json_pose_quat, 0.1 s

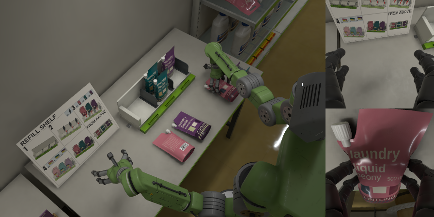R 499 -456 827, -35 2 -94, -4 -100 0, 75, tips 18 -47 147, 18 44 147, -18 44 147, -18 -45 147. L 581 331 1063, 69 -16 -71, -23 -97 0, 124, tips 19 70 147, 18 -70 146, -18 -70 147, -18 70 146. Base. Camera 118 605 2195, 34 -45 -83, -80 -60 0
{"right": {"position": [0.499, -0.456, 0.827], "rotation": [0.004, -0.983, 0.021, 0.180], "gripper": 0.075, "thumb": [0.018, -0.047, 0.147], "index": [0.018, 0.044, 0.147], "middle": [-0.018, 0.044, 0.147], "ring": [-0.018, -0.045, 0.147]}, "left": {"position": [0.581, 0.331, 1.063], "rotation": [0.044, 0.918, -0.109, 0.380], "gripper": 0.124, "thumb": [0.019, 0.070, 0.147], "index": [0.018, -0.070, 0.146], "middle": [-0.018, -0.070, 0.147], "ring": [-0.018, 0.070, 0.146]}, "base": [0.000, 0.000, 0.000]}

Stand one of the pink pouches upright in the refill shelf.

{"right": {"position": [0.496, -0.456, 0.843], "rotation": [0.002, -0.996, 0.022, 0.091], "gripper": 0.061, "thumb": [0.018, -0.043, 0.147], "index": [0.018, 0.041, 0.147], "middle": [-0.018, 0.041, 0.147], "ring": [-0.018, -0.042, 0.147]}, "left": {"position": [0.580, 0.331, 1.063], "gripper": 0.125, "thumb": [0.019, 0.070, 0.146]}}
